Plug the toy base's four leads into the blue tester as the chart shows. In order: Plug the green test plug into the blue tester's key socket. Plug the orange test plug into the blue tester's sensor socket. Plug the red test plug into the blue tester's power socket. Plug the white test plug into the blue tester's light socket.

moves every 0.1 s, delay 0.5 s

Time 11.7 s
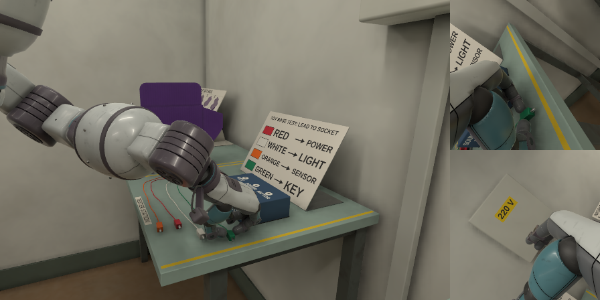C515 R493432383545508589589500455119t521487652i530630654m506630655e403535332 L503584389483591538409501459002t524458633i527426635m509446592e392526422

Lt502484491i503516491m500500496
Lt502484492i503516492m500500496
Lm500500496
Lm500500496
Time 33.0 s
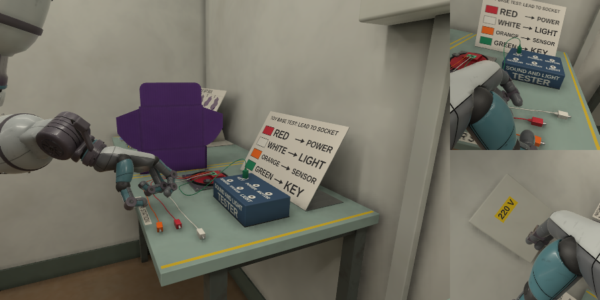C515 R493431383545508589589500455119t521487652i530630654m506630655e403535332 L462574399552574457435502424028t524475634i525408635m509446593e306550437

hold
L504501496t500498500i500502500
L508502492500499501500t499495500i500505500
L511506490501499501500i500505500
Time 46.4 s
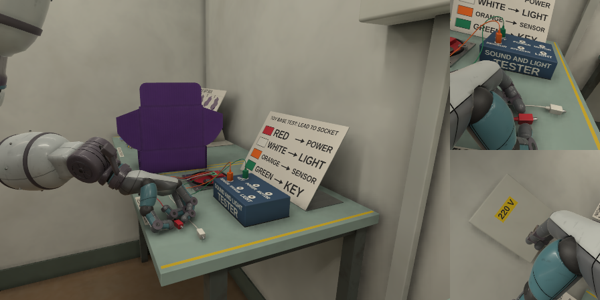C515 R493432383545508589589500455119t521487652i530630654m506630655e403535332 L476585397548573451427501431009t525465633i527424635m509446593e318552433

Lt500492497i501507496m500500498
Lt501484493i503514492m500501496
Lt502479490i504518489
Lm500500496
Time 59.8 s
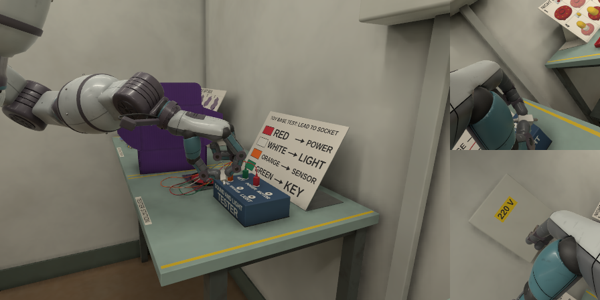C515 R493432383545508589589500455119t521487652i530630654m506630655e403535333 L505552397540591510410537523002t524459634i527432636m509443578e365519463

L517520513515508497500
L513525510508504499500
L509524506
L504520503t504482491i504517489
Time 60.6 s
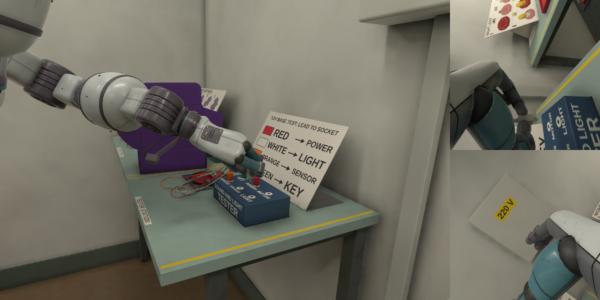C515 R493432383545508589589500455119t521487652i530630654m506630655e403535332 L519558408562564546431515571001t524459633i527432636m509444579e375510464

hold
L500501499t502490496m500500501
L501502499503500503500
L501503499506500506500
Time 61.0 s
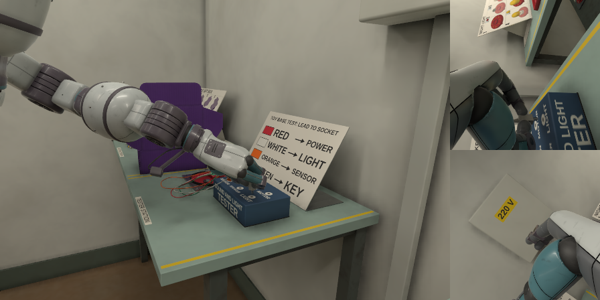C515 R493432383545508589589500455119t521487652i530630654m506630655e403535332 L520563408562564546431515571001t525459633i527432636m509444578e374512463

L501503499505500505500t502489495i502510494
L500506499t502490496i501509495
L500507500500500501500
L500505500
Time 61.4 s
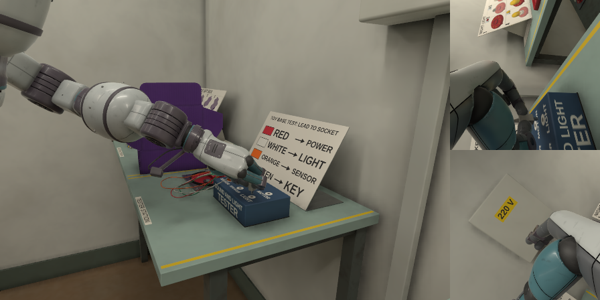C515 R493432383545508589589500455119t521487652i530630654m506630655e403535332 L520563408561564546431514571002t525460633i528432636m509444578e375511463

L500504500
L500505500t502488495i502510494
L500505500t503486494i503512492
L500505501t504484493i503514491e501499501
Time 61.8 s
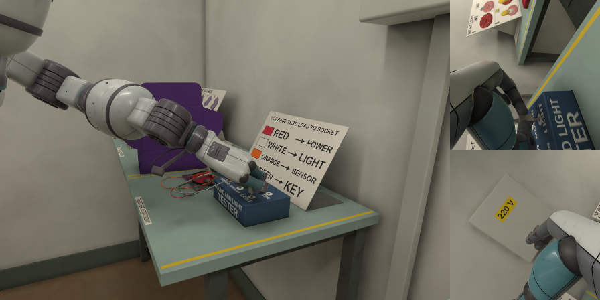C515 R493432383545508589589500455119t521487652i530630654m506630655e403535332 L520565408558564550431506572002t525460633i527432636m509444578e378509462

L500506501t504483492i502516490
L500507501t504481492i501518489
L500508501t505480491i502518488
L500509501
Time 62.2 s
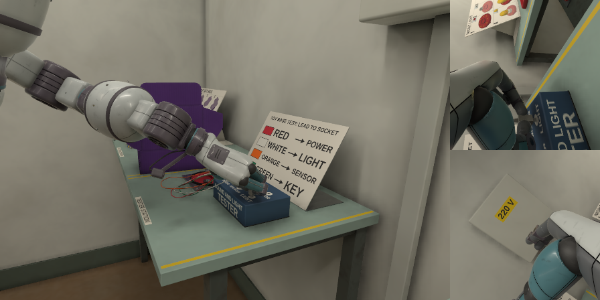C515 R493432383545508589589500455119t521487652i530630654m506630655e403535332 L520566408558564550431506572002t524460633i527432636m509444578e378510462

L501511501
L501512501
L501512501t503480491
L500511501
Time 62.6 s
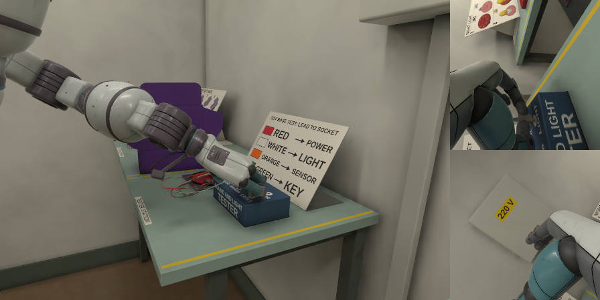C515 R493432383545508589589500455119t521487652i530630654m506630655e403535332 L520567408558564550431506572001t524459633i529432636m509444578e378509462

hold
hold
R503501501 L502502501
hold
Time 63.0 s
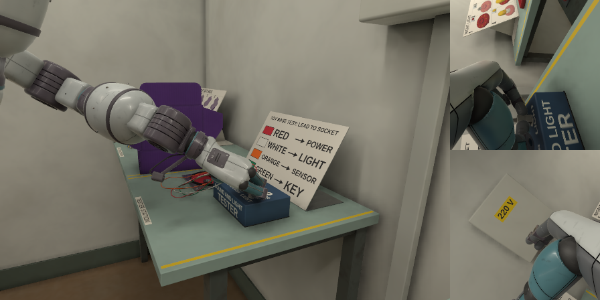C515 R493432383545508589589500455119t521487652i530630654m506630655e403535332 L520568408558564550431506572001t523459633i528432636m509444578e378510461

L502502501500500500500
R500499500
hold
hold
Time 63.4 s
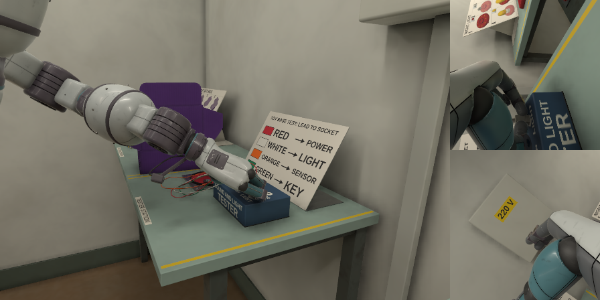C515 R493432383545508589589500455119t521487652i530630654m506630655e403535332 L520569408558565550431507572001t520459632i528431636m509444578e378510461

L501503501t504487495i502513493
L501504501t501497499i500503499
Lt500501500i499500500
Li500499500
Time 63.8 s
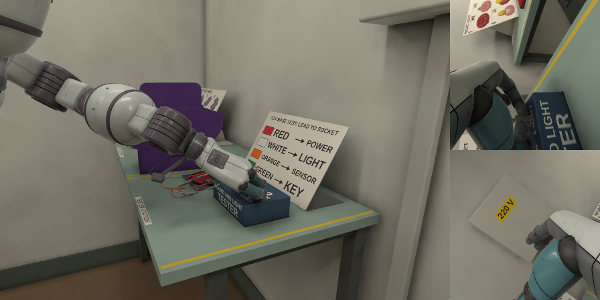C515 R493432383545508589589500455119t521487652i530630654m506630655e403535332 L520569408558565549431507572001t520459632i528432636m509444578e378510461

Lt500501500i500499500
Lt500501500i500498500
Lt500504500i499495501
Lt502506500i498489500m500501505
Lt504505501i498487501m500502509
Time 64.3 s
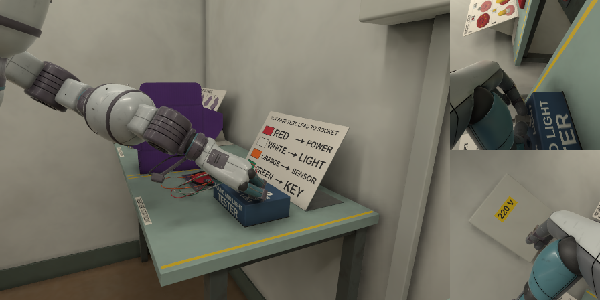C515 R493432383545508589589500455119t521487652i530630654m506630655e403535332 L520569408558565550431507572003t520460633i528431636m509444578e378511461

L500501499t503500501i498489501m500502509
L495493494t502502500i498490501m500500507
L487484489t502506500i499493500m500500505
L479473485t501509500i499495500m500500504
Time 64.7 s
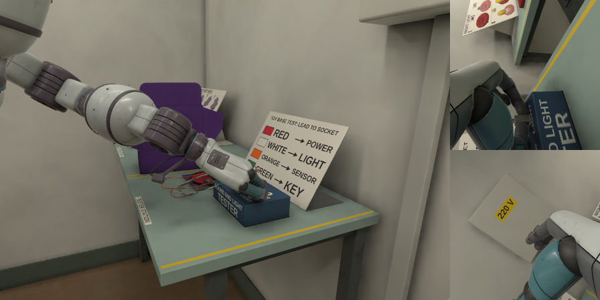C515 R493432383545508589589500455119t521487652i530630654m506630655e403535332 L520569408558565550431506572009t520465633i528428634m509444580e378511461

L473467482t500510504i499495500
L468462479t496510510i498493504
L465461478t497510514i498491509e493490513
L466463479t498505508
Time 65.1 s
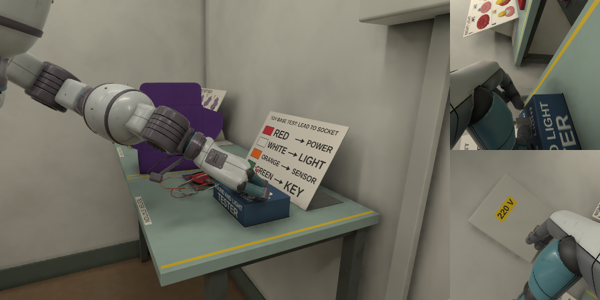C515 R493432383545508589589500455119t521487652i530630654m506630655e403535332 L517566405558565550431506572019t524469633i525413635m509446590e377510463

L470467482t499501501
L476475485
L482480488t500499498
L487486491t502499498
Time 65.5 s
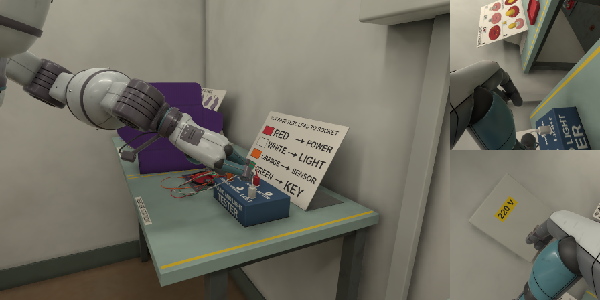C515 R493432383545508589589500455119t521487652i530630654m506630655e403535332 L504550397558565549431507572037t521482643i523404640m509446593e373507468

L492491494
L496496497
hold
hold
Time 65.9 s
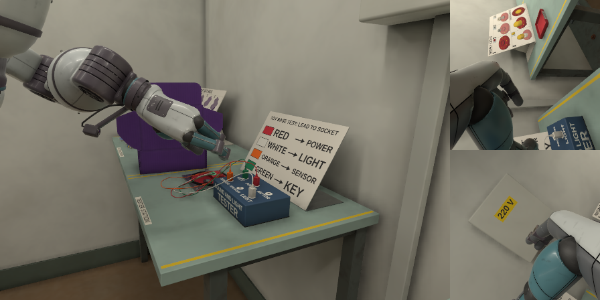C515 R493432383545508589589500455119t521487652i530630654m506630655e403535332 L493537390558565549431507572039t521483645i523402644m509446593e371505471

hold
hold
hold
hold
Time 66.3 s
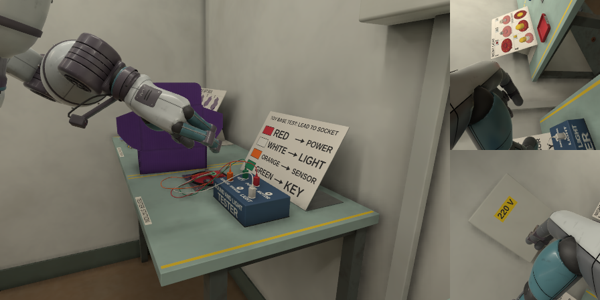C515 R493432383545508589589500455119t521487652i530630654m506630655e403535332 L490535388558565550431507572038t522482643i523402644m509446593e371505471

hold
hold
hold
hold
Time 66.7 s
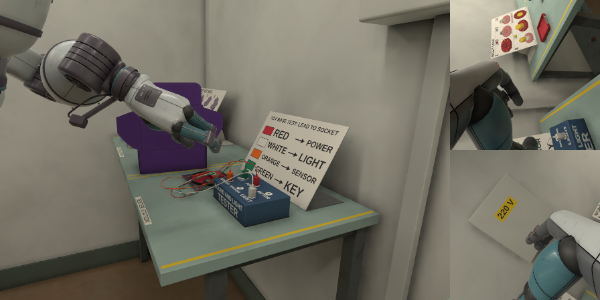C515 R493432383545508589589500455119t521487652i530630654m506630655e403535332 L490535388558565550431507572038t522482643i523402644m509446593e371505470

hold
hold
hold
hold
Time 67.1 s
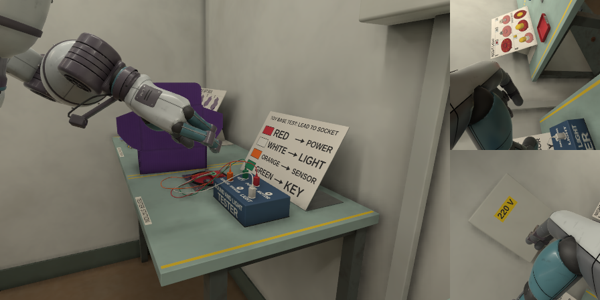C515 R493432383545508589589500455119t521487652i530630654m506630655e403535332 L490535388558565550431507572038t522482643i523402644m509446593e371505470

done
